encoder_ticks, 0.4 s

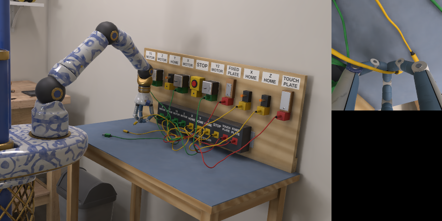R joints -1 43 10 87 -9 52 -110, 581 72 56, -1 0 -100, -56 83 0, 0, tips 0 -6 135, 7 4 135, -6 5 135. Torso joints 577. Base. Camera -685 -1463 582, 66 72 -23, 74 -66 7
2037,2532,2164,3037,1948,2636,796,0,0,-6,135,7,4,135,-6,5,135,577,0,0,2048

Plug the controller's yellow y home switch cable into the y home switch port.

2027,2564,2145,3052,1953,2587,790,0,0,4,128,-6,-4,125,6,-4,125,578,0,0,2048
